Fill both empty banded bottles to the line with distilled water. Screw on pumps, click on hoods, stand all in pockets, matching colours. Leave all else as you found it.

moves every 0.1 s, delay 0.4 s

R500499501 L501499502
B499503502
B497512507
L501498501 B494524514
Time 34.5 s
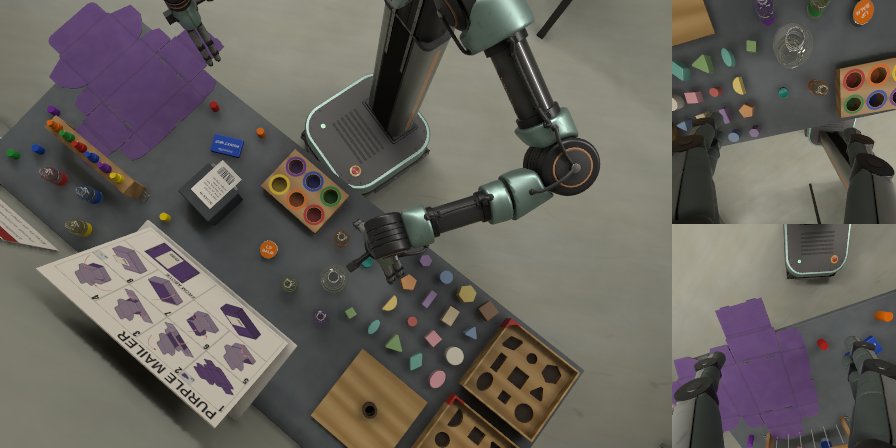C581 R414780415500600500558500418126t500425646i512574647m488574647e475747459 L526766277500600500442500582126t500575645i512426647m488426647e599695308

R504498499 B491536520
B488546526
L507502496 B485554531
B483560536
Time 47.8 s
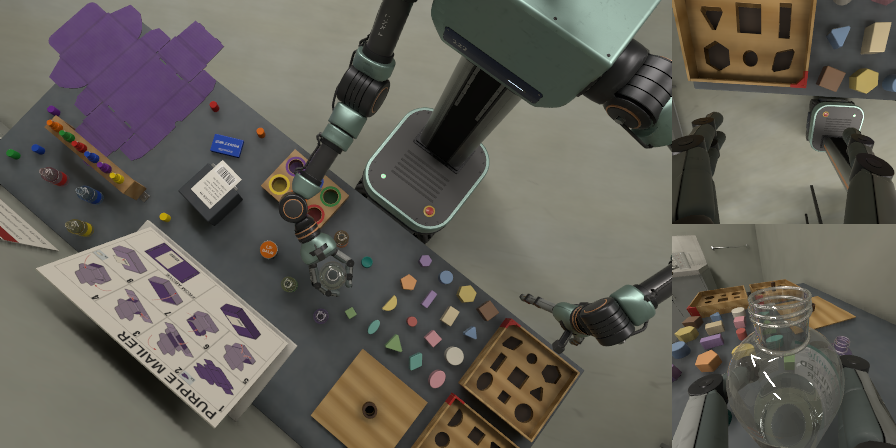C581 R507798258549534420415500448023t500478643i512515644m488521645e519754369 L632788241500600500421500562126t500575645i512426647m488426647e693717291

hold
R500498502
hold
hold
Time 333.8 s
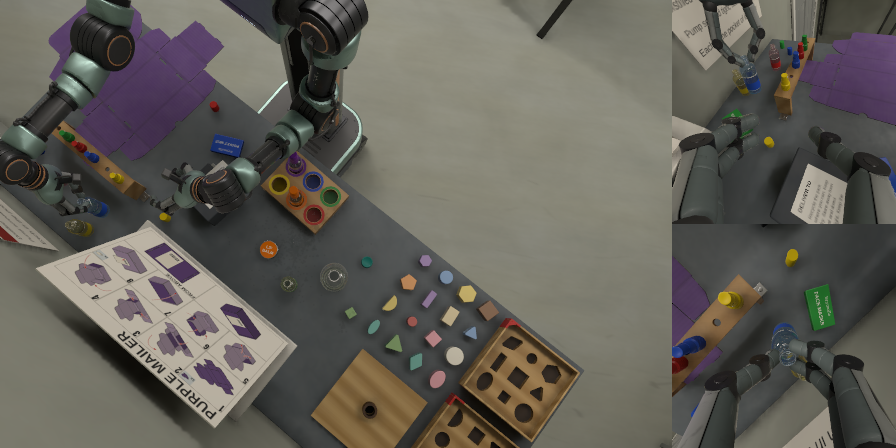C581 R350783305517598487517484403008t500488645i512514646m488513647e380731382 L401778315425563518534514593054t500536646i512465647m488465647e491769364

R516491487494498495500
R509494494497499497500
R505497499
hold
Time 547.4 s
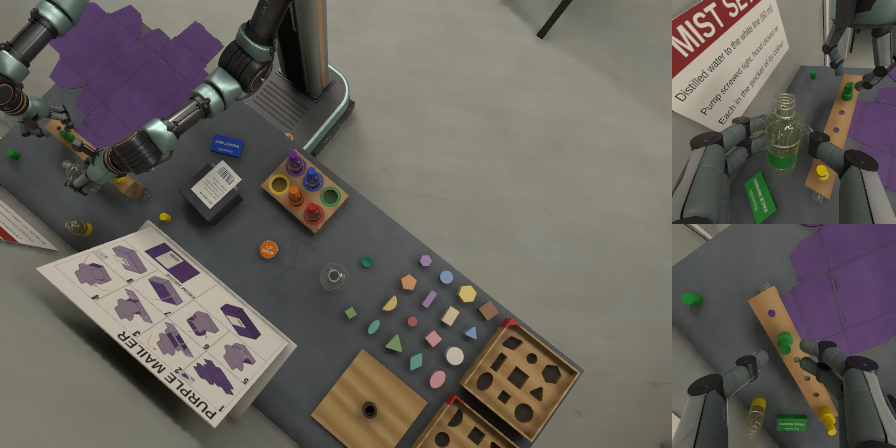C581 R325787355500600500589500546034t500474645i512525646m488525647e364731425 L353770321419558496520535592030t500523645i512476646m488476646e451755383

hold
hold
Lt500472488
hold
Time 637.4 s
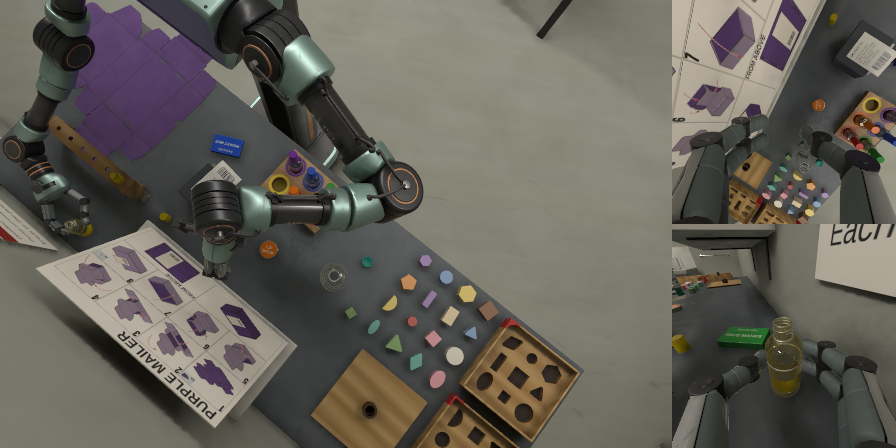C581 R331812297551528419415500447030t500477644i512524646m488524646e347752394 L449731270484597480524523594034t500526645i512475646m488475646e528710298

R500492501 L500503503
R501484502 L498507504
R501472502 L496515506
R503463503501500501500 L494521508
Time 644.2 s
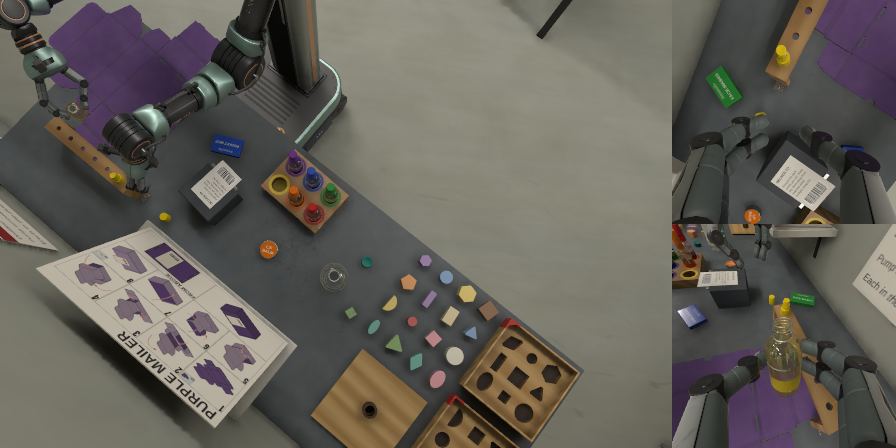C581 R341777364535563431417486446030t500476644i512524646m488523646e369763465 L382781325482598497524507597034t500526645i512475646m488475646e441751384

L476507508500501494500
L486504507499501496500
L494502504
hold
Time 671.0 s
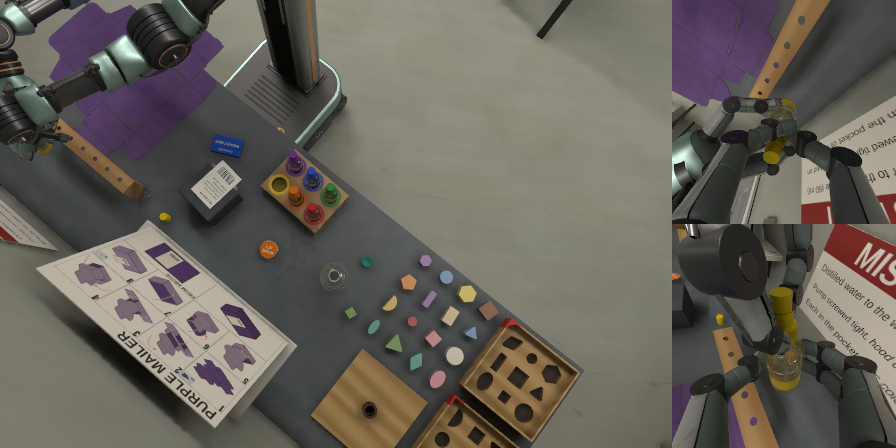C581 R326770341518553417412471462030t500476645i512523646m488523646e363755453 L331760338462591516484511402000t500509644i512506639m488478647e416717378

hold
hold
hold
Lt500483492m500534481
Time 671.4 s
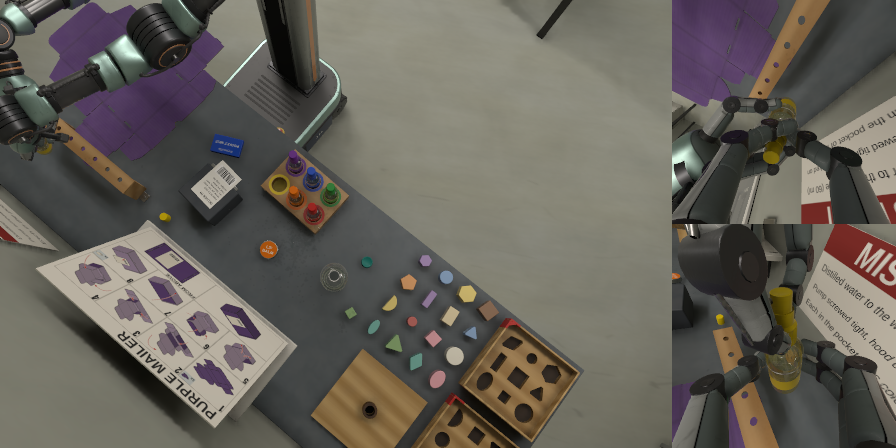C581 R326770341518553417412471462030t500476645i512523646m488523646e363755453 L331760338462591516484511402000t500509644i512506639m488478647e416717378

hold
hold
hold
L502498501500501500500
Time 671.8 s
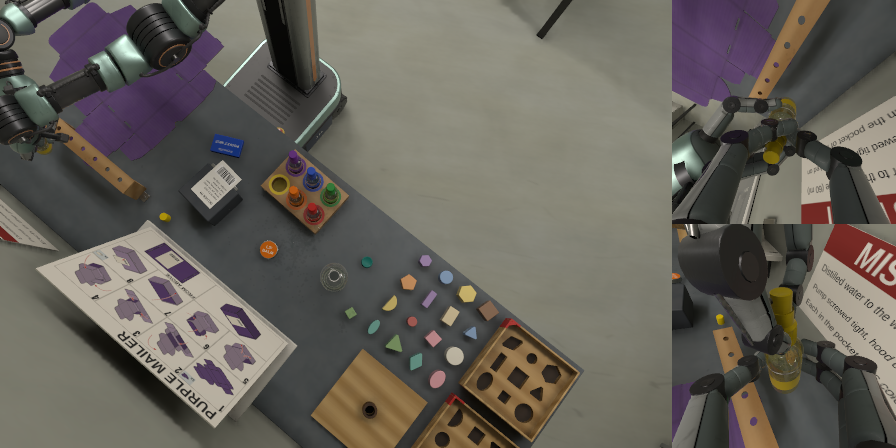C581 R326770341518553417412471462030t500476645i512523646m488523646e363755453 L331760338462591516484511402000t500509644i512506639m488478647e416717378

hold
hold
hold
hold
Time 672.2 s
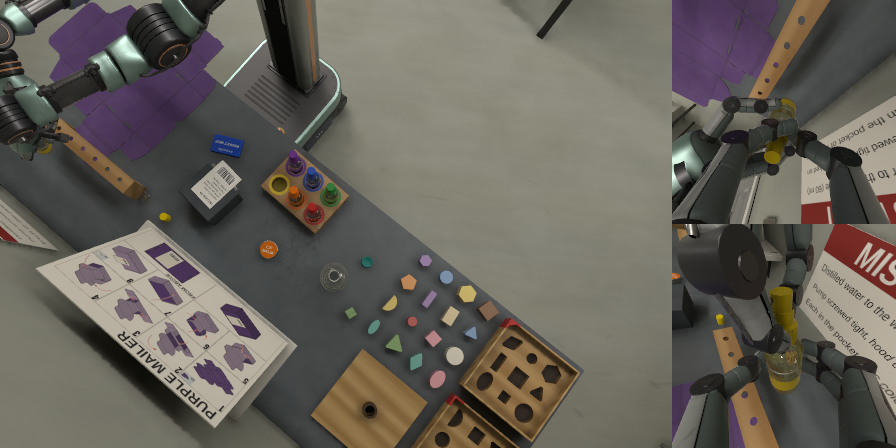C581 R326770341518553417412471462030t500476645i512523646m488523646e363755453 L331760338463591516484511402000t500510644i512506639m488478646e416717378

hold
hold
hold
hold
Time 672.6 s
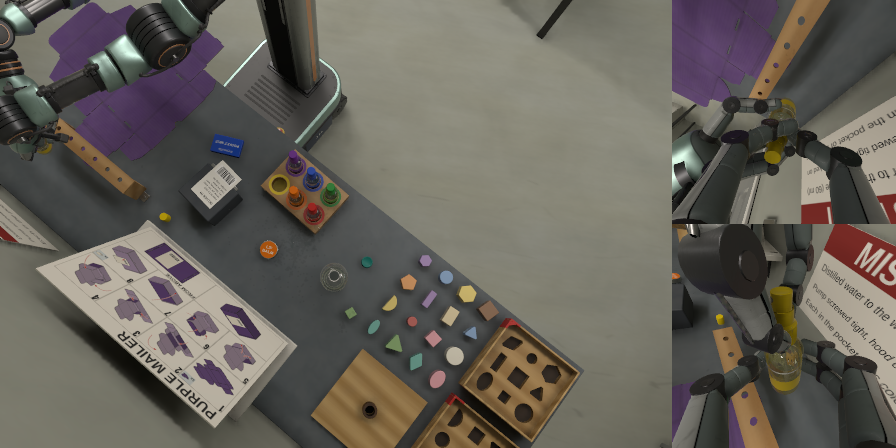C581 R326770341518553417412471462030t500476645i512523646m488523646e363755453 L331760338463591516484511402000t500510644i512506639m488478646e416717378

hold
hold
hold
hold
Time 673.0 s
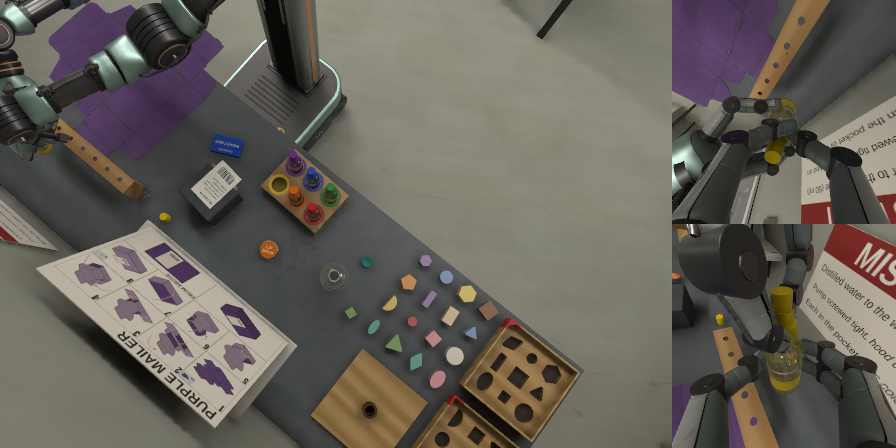C581 R326770341518553417412471462030t500476645i512523646m488523646e363755453 L331760338463591516484511402000t500510644i512506639m488478646e416717378

hold
hold
hold
hold
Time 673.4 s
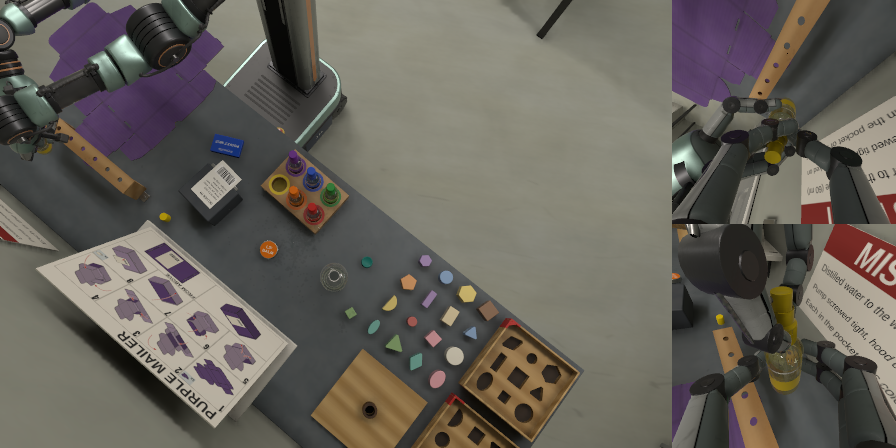C581 R326770341518553417412471462030t500476645i512523646m488523646e363755453 L331760338463591516484511402000t500510644i512506639m488478646e416717378

hold
hold
hold
hold
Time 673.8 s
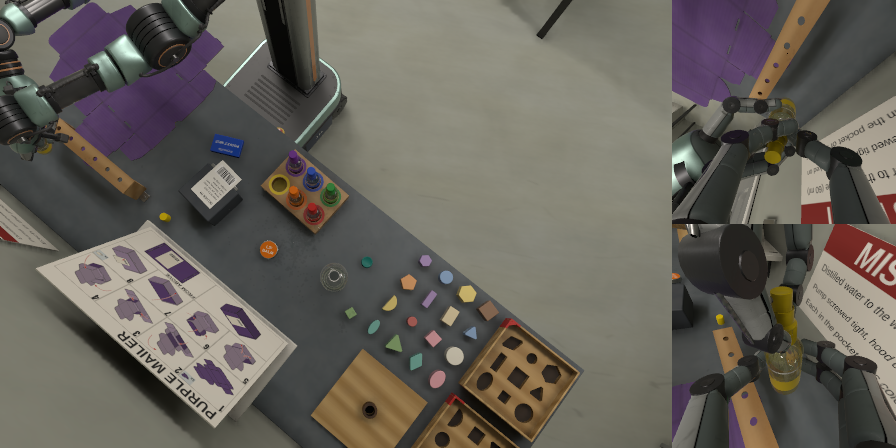C581 R326770341518553417412471462030t500476645i512523646m488523646e363755453 L331760338463591516484511402000t500510644i512506639m488478646e416717378

hold
hold
hold
Lt500488495i500502498m500524489
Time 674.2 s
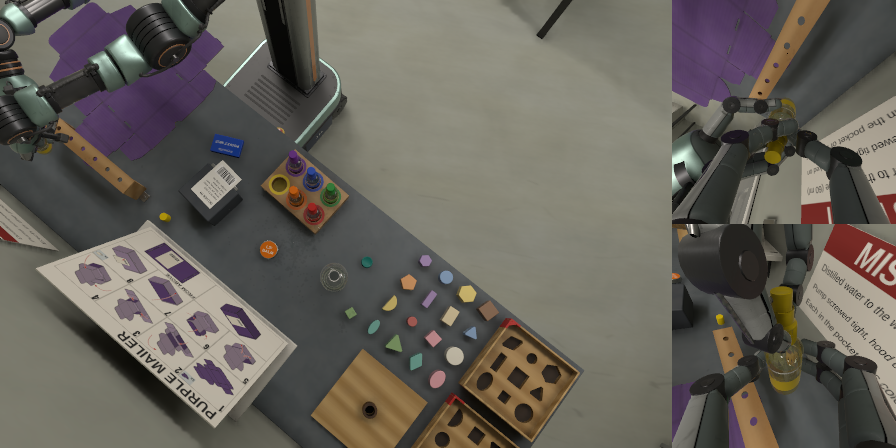C581 R326770341518553417412471462030t500476645i512523646m488523646e363755453 L331760338463591516484511402000t500510644i512506639m488478646e416717378

Lt500497499i500501500m500506498
Lt500501500i500499500m500499500
Lt500503500i500498500m500498500
Lt500504500i500496500m500498499
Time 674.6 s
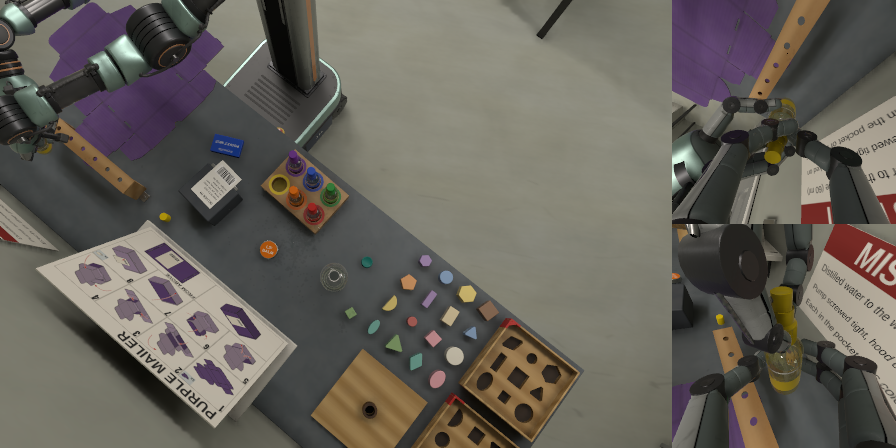C581 R326770341518553417412471462030t500476645i512523646m488523646e363755453 L331760338463591516484511402001t500510644i512506639m488478646e416717378

R501498501 Lt500508500i500491502m500497499
Lt500514501i500477506m500490499
L502499502t500513501i500472507m500490499
Li500470507m500492500
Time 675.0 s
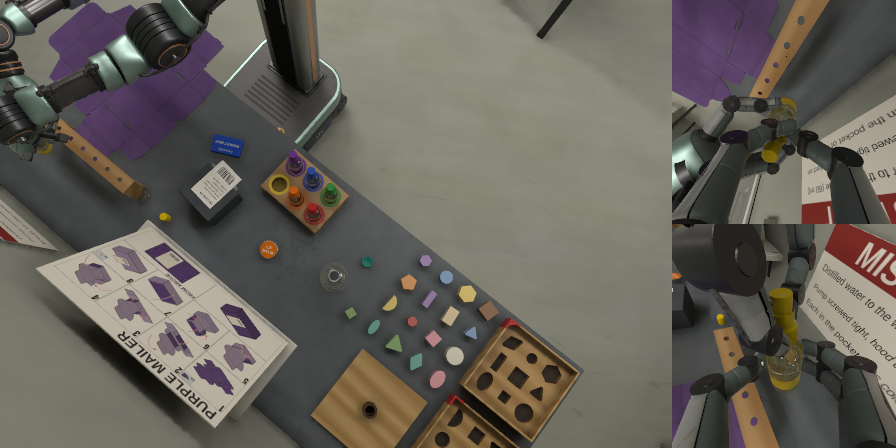C581 R326770341518553418412471462030t500476645i512523646m488524646e363755453 L331760338463591516483511402004t500511644i512505639m488474647e416717377

Li500475504m500500501
Li500486502m500505501
Li500501500m500508500
Li500506499m500508499
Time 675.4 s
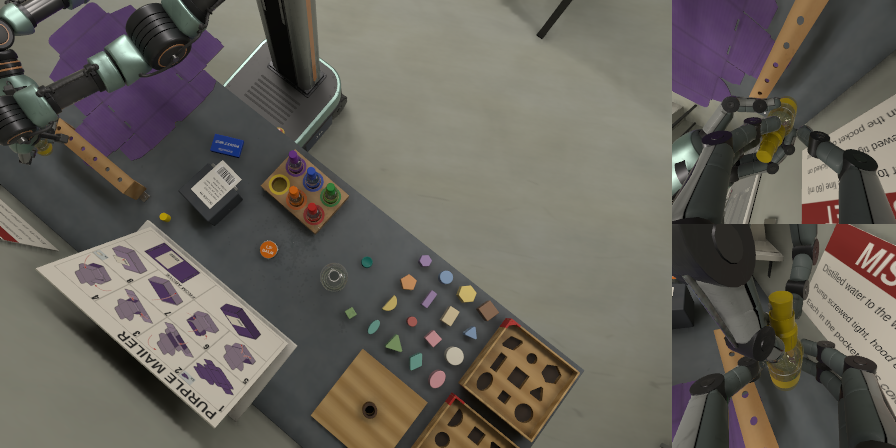C581 R326770341519553418412471461030t500476645i512523646m488524646e362755453 L331760338463591516483511402033t500525645i512484644m488465646e416716377

Li500507499m500506499
Lm500504500
Li500502500
L503497501
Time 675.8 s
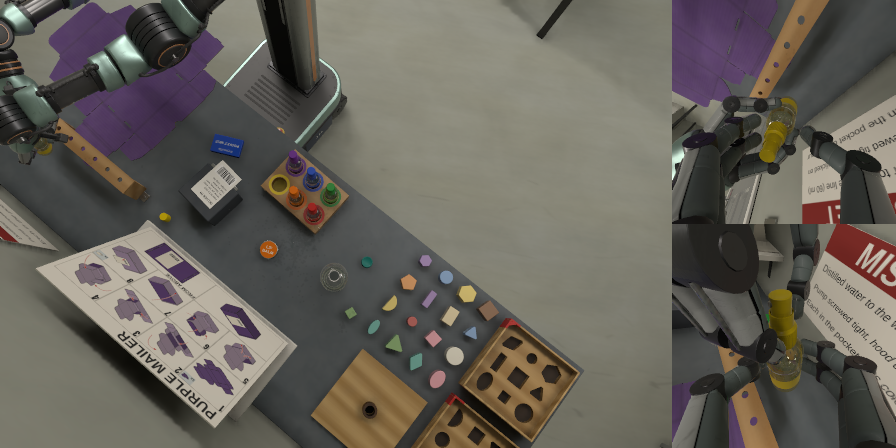C581 R326770341519553418412471461030t500476645i512523646m488524646e362755453 L331760338463591517483511402039t500527645i512470647m488470647e416716377

L504493501
L506487500t500499500
L509478499t500495499i500503500m500504499
L513472498500499500500t500490497i500507498m500508498
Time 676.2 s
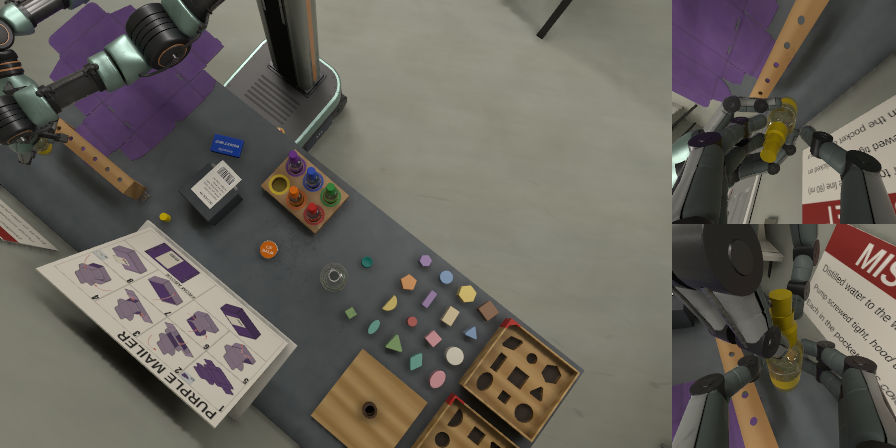C581 R326770341519553418412471461030t500476645i512523646m488524646e362755453 L331760338463591517483511402036t500527645i512474646m488473647e416716377

L520470495501495498500t500501500i500500501m500501500
L525476491502491497500i500498501
L528490488503486495500
L528504486503483494500t500502501
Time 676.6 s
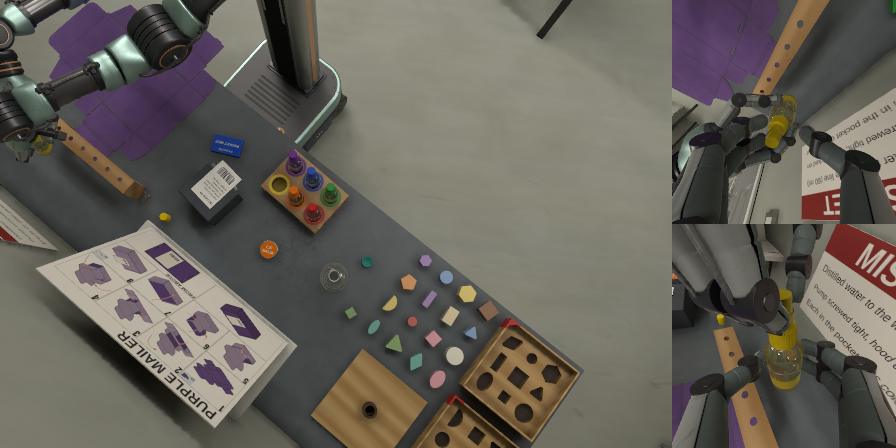C581 R326770341519553418412471461030t500476645i512523646m488524646e362755453 L333754338463591516483511402032t500524645i512476646m488475646e416717377

L525515486503482494500
L522521486502482495500
L520525486501481495500
L519526486500482496500
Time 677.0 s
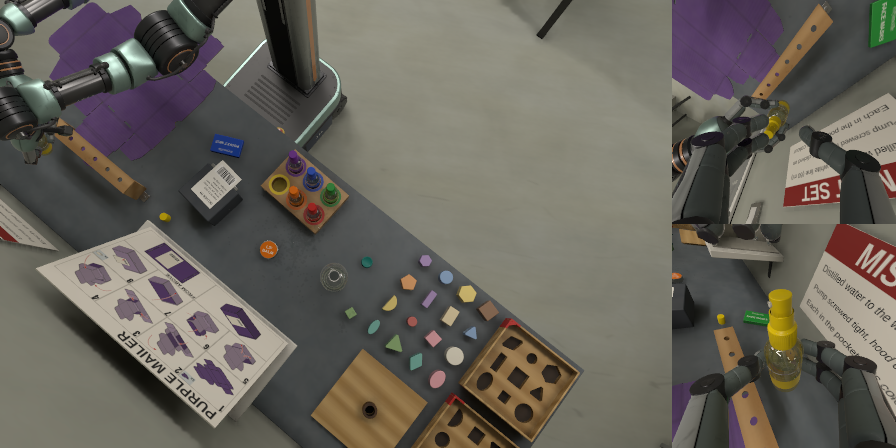C581 R326770341519553418413471461030t500476645i512523646m488524646e362755453 L343747333465593513499514401033t500526645i512475647m488476646e419720376

L519528486500482496500
L519528486500481496500
L519528487500481496500
L520528487499481496500
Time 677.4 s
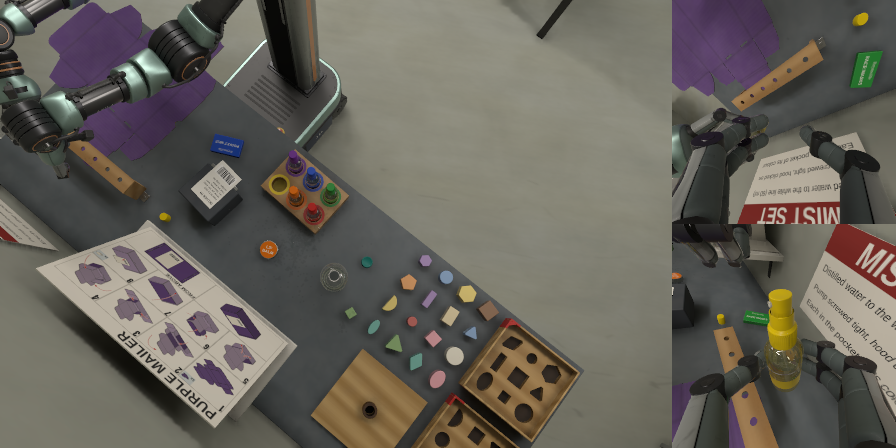C581 R326770341519553418412471461030t500476645i512523646m488524646e362755453 L351756327469595507526516405034t500526645i512475647m488476646e423727376

L520527487499482496500
L519527487499481496500
L520528488499481496500
L520527488499481497500
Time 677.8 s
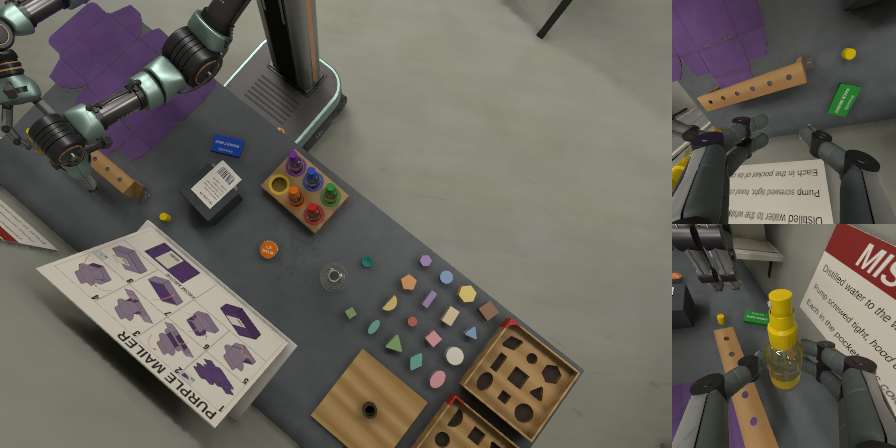C581 R326770341519553418413471461030t500476645i512523646m488524646e362755453 L360770320474597499554513417034t500526645i512475647m488476646e428735377

L521527488499481497500
L521527488498482497500
L522528489498481497500
L521527490498481497500
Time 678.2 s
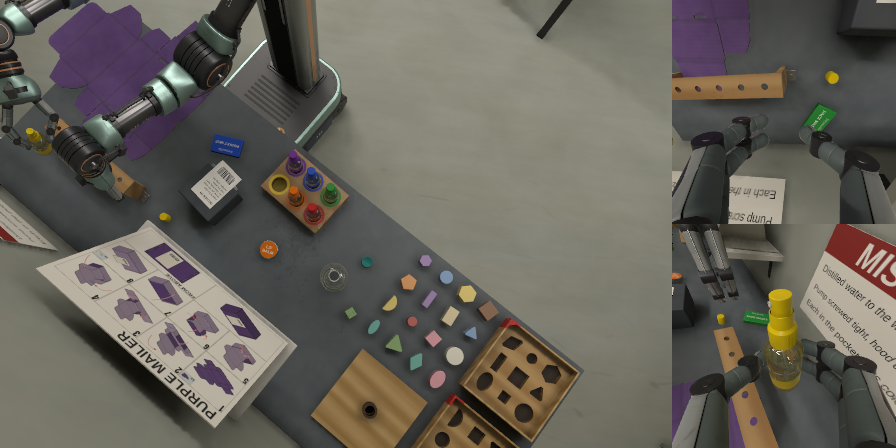C581 R326770341519553418413471461030t500476645i512523646m488524646e362755453 L368782314481598492575509434034t500526645i512475647m488476646e432740377

L521528490498481497500
L520527491498482498500
L519527493498483498500
L516524495498485498500
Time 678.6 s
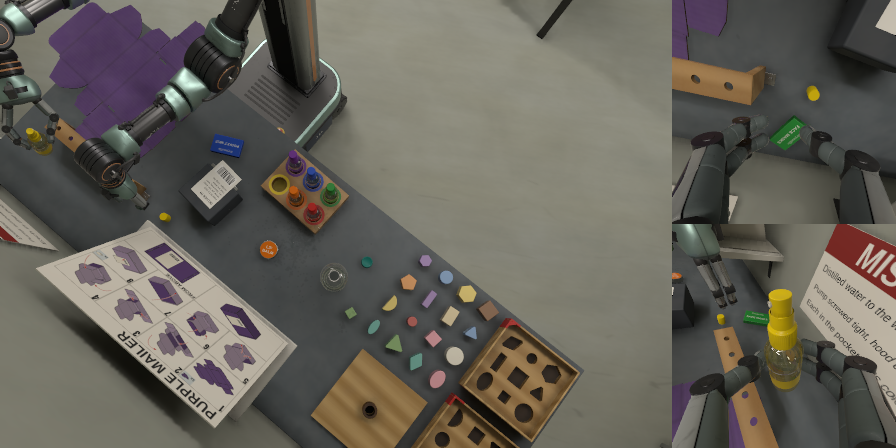C581 R326770341519553418413471461030t500476645i512523646m488524646e362755453 L377793309488598485590504456034t500526645i512475647m488476646e436744378

L511516497498489499500
L507508499498494500500
L504503501499497500500
L502500501
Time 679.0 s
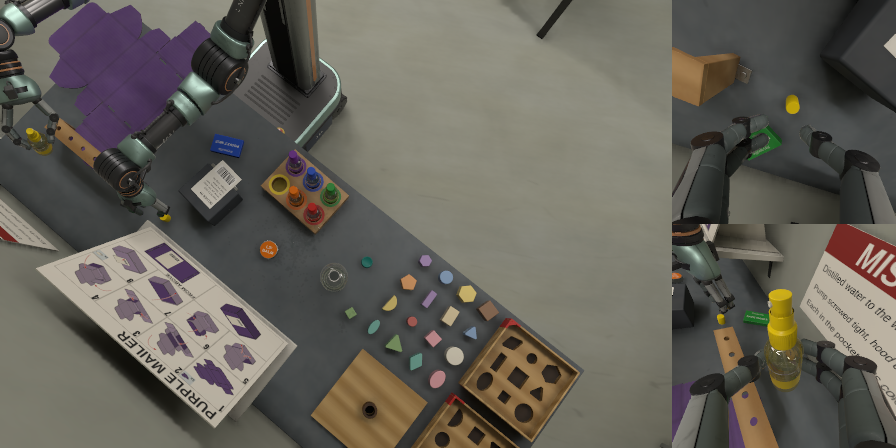C581 R326770341519553418413471461030t500476645i512523646m488524646e362755453 L385805305495598481598501479034t500526645i512475647m488476646e439746378

hold
hold
hold
hold
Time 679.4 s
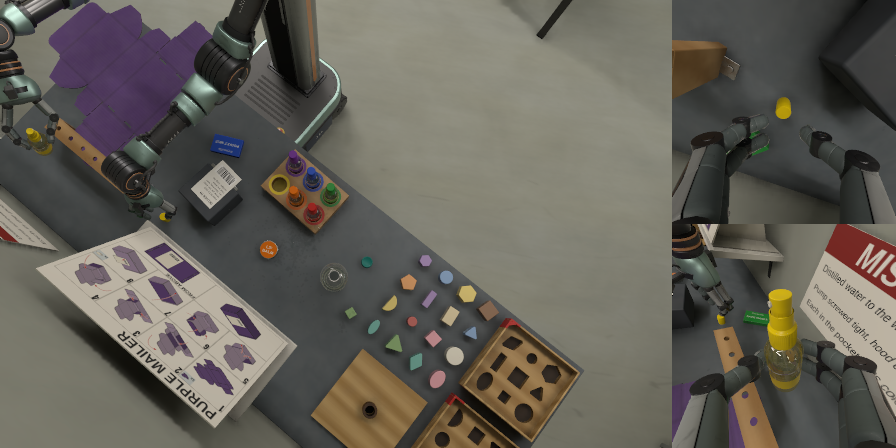C581 R326770341519553418413471461030t500476645i512523646m488524646e362755453 L386807305497598479599500485034t500526645i512475647m488476646e440747378

hold
hold
hold
L500498501
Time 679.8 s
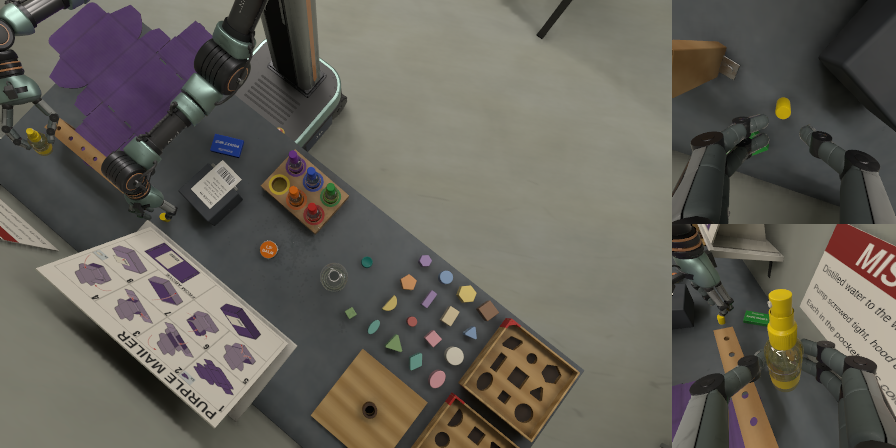C581 R326770341519553418413471461030t500476645i512523646m488524646e362755453 L386808305497598479599500485034t500526645i512475647m488476646e440747378

hold
L500499501
hold
hold
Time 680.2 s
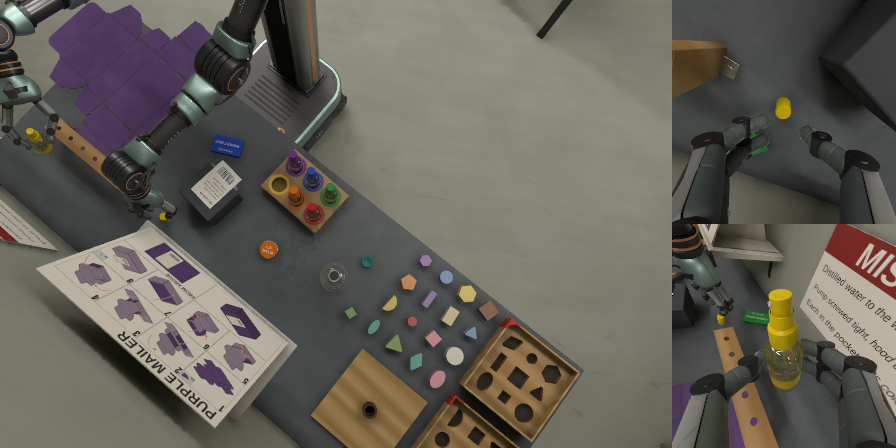C581 R326770341519553418413471461030t500476645i512523646m488524646e362755453 L386807305497598479599500485034t500526645i512475647m488476646e440747378

hold
hold
hold
hold
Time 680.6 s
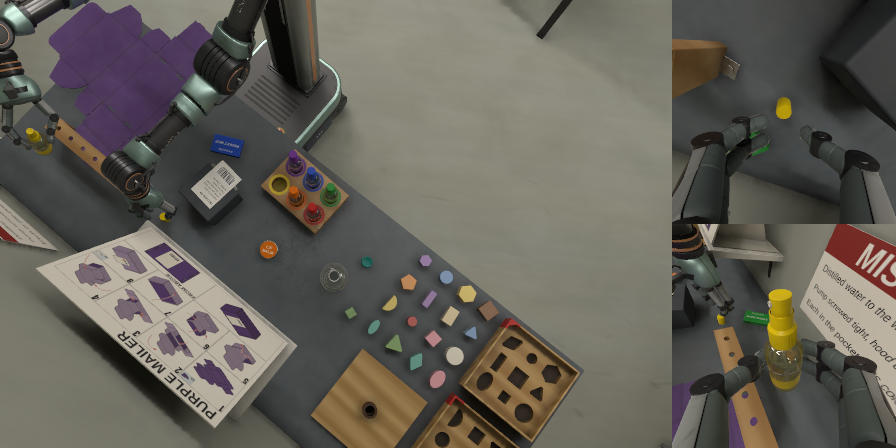C581 R326770341519553418413471461030t500476645i512523646m488524646e362755453 L386808305497598479599500485034t500526645i512475647m488476646e440746378

hold
hold
hold
hold
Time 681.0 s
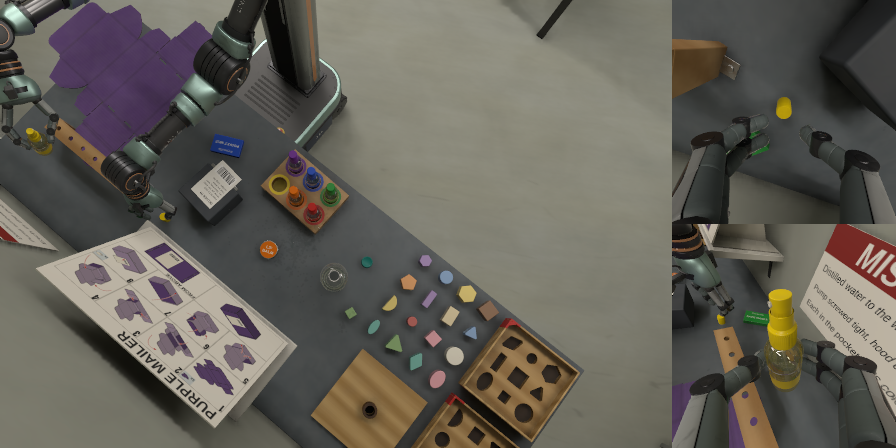C581 R326770341519553418413471461030t500476645i512523646m488524646e362755453 L386807305497598479599500485034t500526645i512475647m488476646e440746378

hold
L502504502
L503512503
L504522504
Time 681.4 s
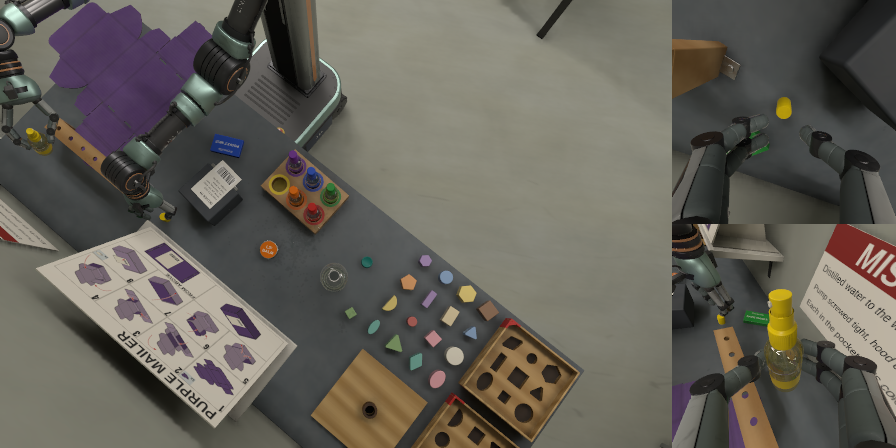C581 R326770341519553418413471461030t500476645i512523646m488524646e362755453 L386807305497598479599500485034t500526645i512475647m488476646e440746378

L504527503t500496500i500505500m500504500
L503524502t500495500m500505500
L501515501t500495500i500506500
L501506502t500495500i500506500m500505500
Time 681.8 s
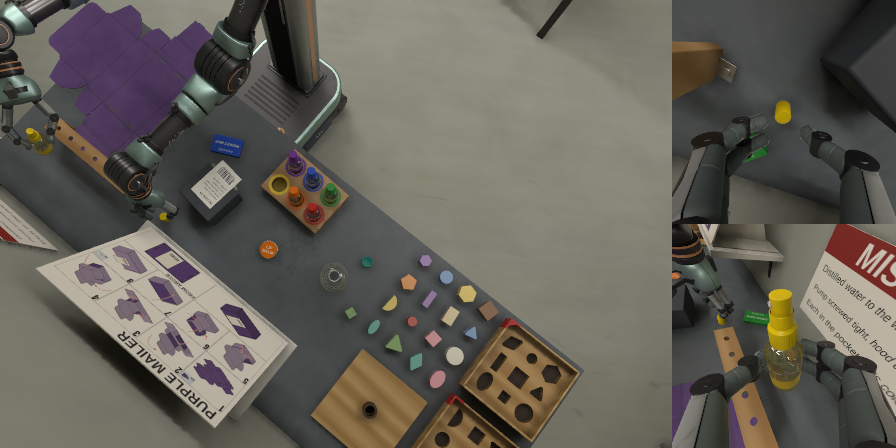C581 R326770341519553418413471461030t500476645i512523646m488524646e362755453 L387812305497598479599500485034t500526645i512475647m488476646e440747378

L501501502t500495500i500506500m500505500
Lt500495500i500506500m500505500
Lt500495500i500506500m500505500
Lt500500499i500501500m500502500
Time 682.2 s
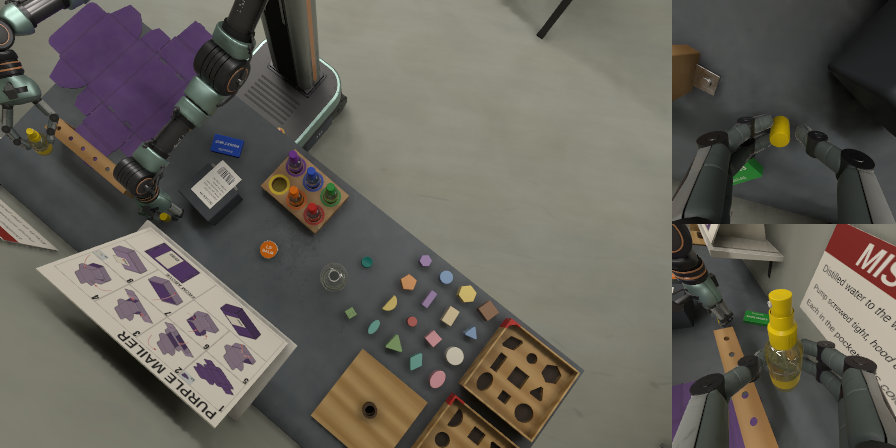C581 R326770341518553418413471461030t500476645i512523646m488524646e362755453 L387820306497598479599500485022t500520645i512481647m488481646e440746378

Lt500489495i500509496m500508497
Lt500477489i500517492m500516493
Lt500470483i500524488m500523489
Lt500472484i500522489
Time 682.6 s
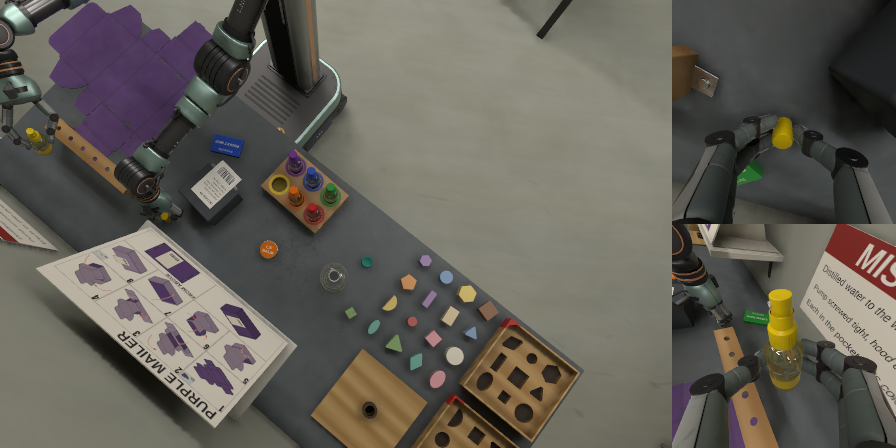C581 R326770341519553418413471461030t500476645i512523646m488524646e362755453 L387820306497598479599500485015t500517646i512486648m488484647e440746378

Lm500524488
Lt500473485
hold
hold
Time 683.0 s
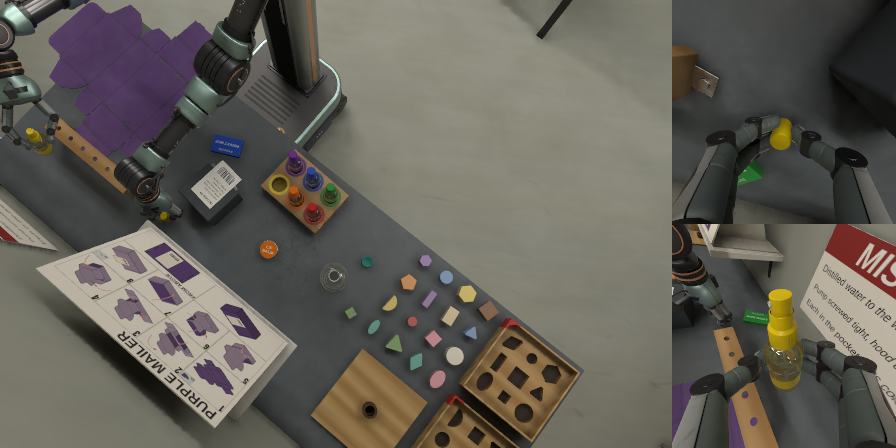C581 R326770341519553418413471461030t500476645i512523646m488524646e362755453 L387820306497598479599500485010t500514644i512488646m488485646e440746378

hold
hold
hold
hold
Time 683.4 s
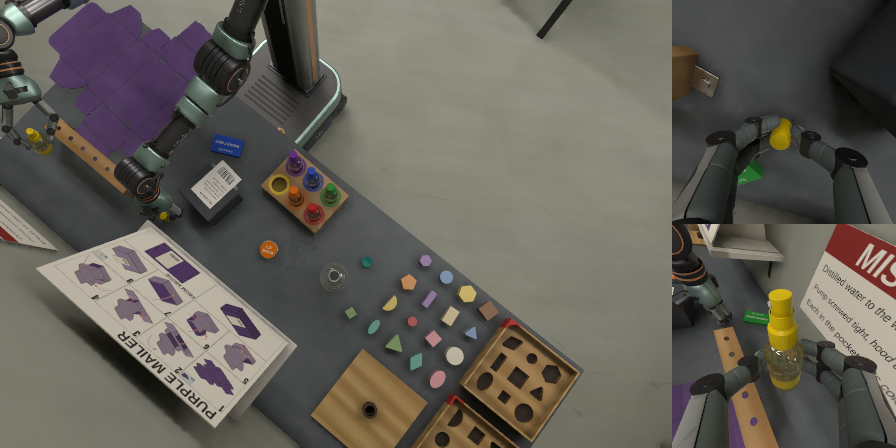C581 R326770341519553418413471461030t500476645i512523646m488524646e362755453 L387820306497598479599500485010t500514644i512488646m488485646e440746378

hold
hold
hold
hold
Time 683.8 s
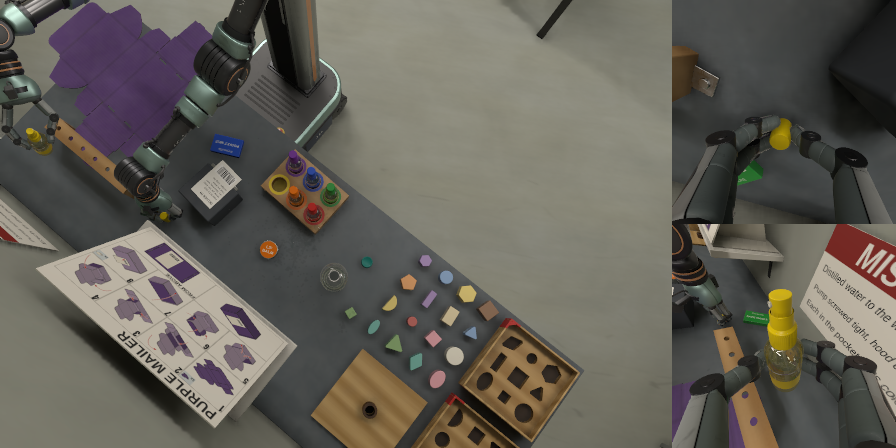C581 R326770341519553418413471461030t500476645i512523646m488524646e362755453 L387820306497598479599500485010t500514644i512488646m488485646e440746378

hold
hold
hold
hold
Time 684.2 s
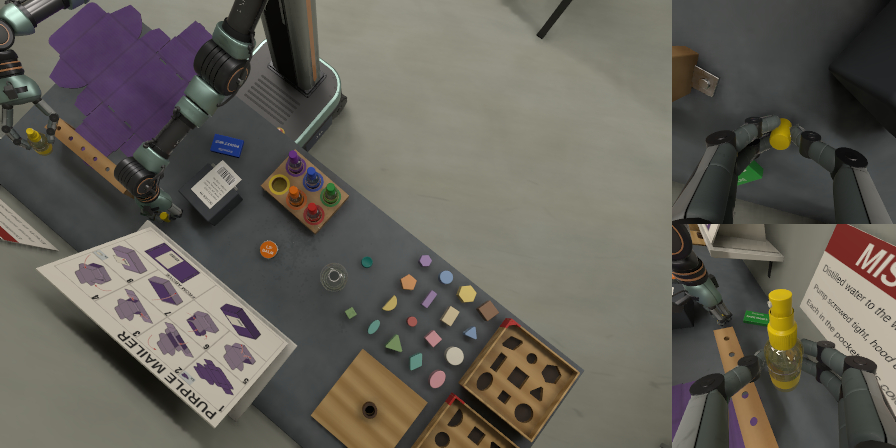C581 R326770341519553418413471461030t500476645i512523646m488524646e362755453 L387820306497598479599500485010t500514644i512488646m488485646e440746378

hold
Lt500474486m500525487
hold
hold
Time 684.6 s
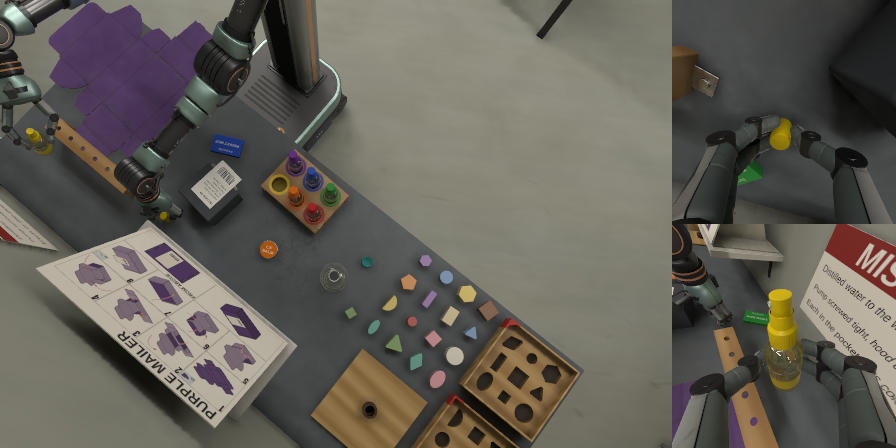C581 R326770341519553418413471461030t500476645i512523646m488524646e362755453 L387820306497598479599500485010t500514644i512488646m488485646e440746378

hold
hold
hold
hold
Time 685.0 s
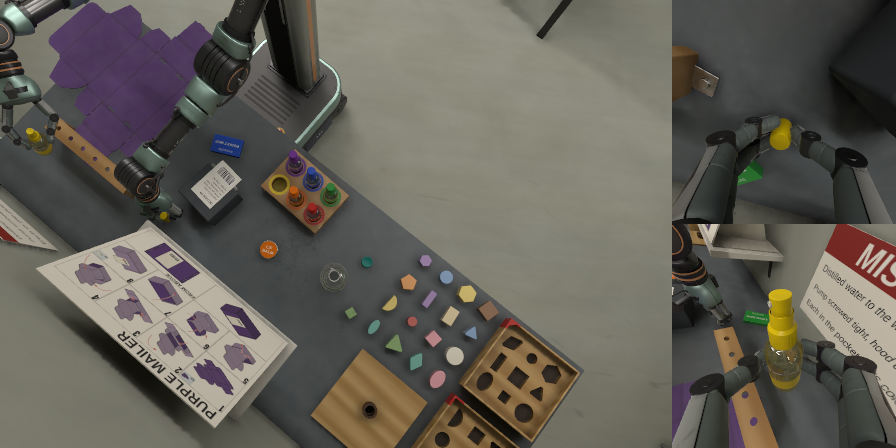C581 R326770341519553418413471461030t500476645i512523646m488524646e362755453 L387820306497598479599500485010t500514644i512488646m488485646e440746378

hold
hold
hold
hold
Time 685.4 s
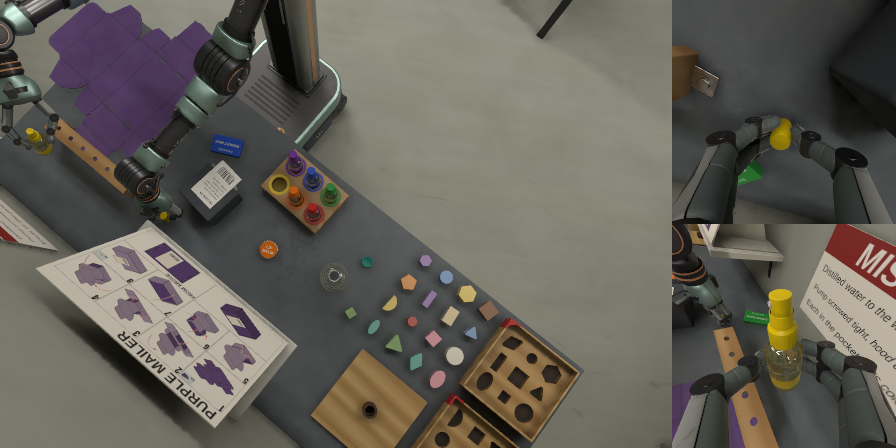C581 R326770341519553418413471461030t500476645i512523646m488524646e362755453 L387820306497598479599500485010t500514644i512488646m488485646e440746378

hold
hold
hold
hold
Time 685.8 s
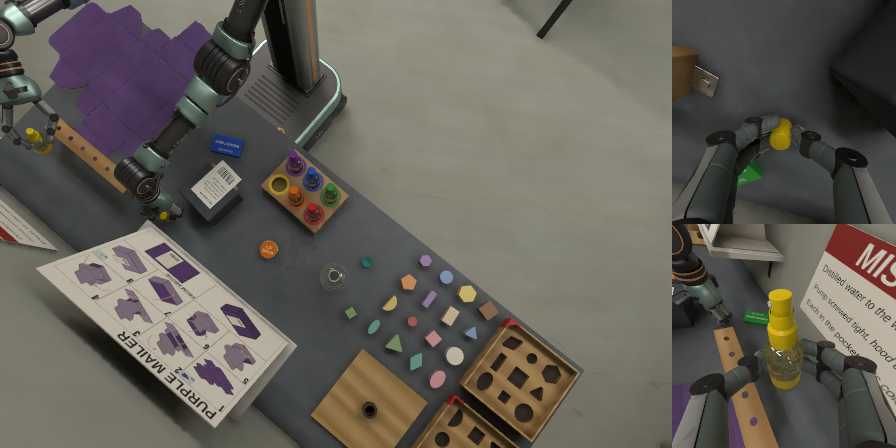C581 R326770341519553418413471461030t500476645i512523646m488524646e362755453 L387820306497598479599500485010t500514644i512488646m488485646e440746378

hold
hold
hold
hold
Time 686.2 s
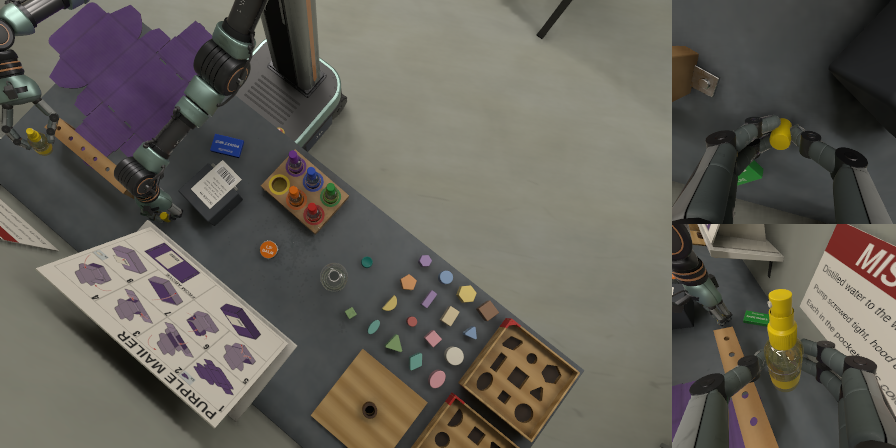C581 R326770341519553418413471461030t500476645i512523646m488524646e362755453 L387820306497598479599500485010t500514644i512488646m488485646e440746378

hold
hold
hold
hold
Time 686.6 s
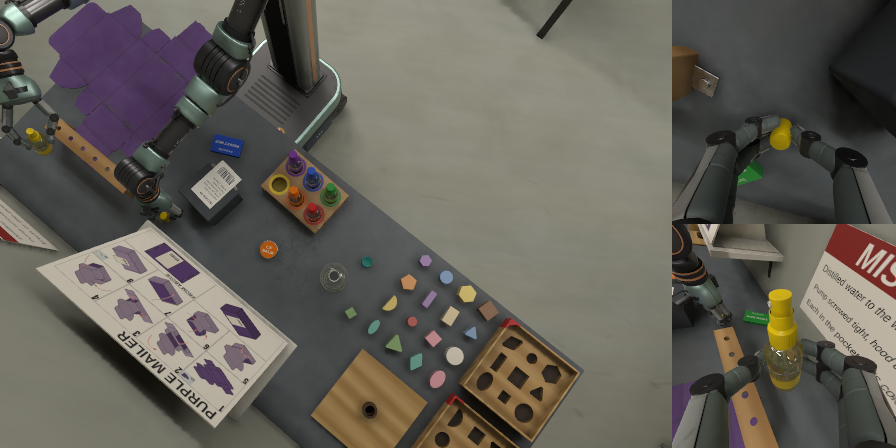C581 R326770341519553418413471461030t500476645i512523646m488524646e362755453 L387820306497598479599500485010t500514644i512488646m488485646e440746378

hold
Lt500474487m500526487
hold
hold
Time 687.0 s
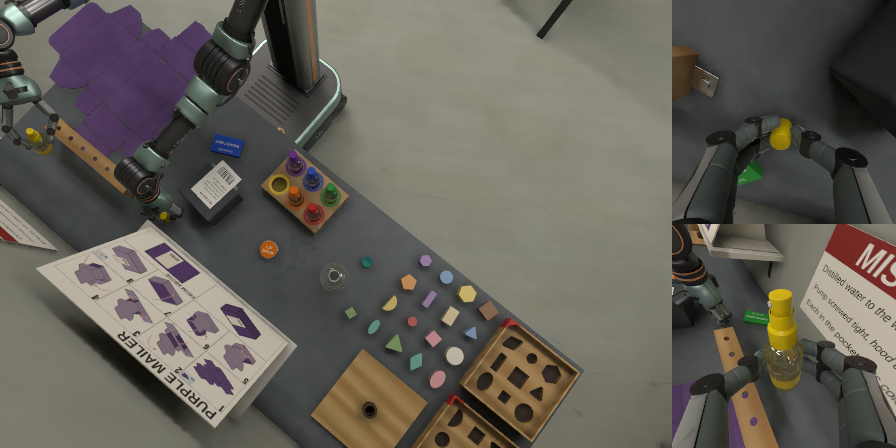C581 R326770341519553418413471461030t500476645i512523646m488524646e362755453 L387820306497598479599500485010t500514644i512488646m488485646e440746378

hold
hold
hold
hold
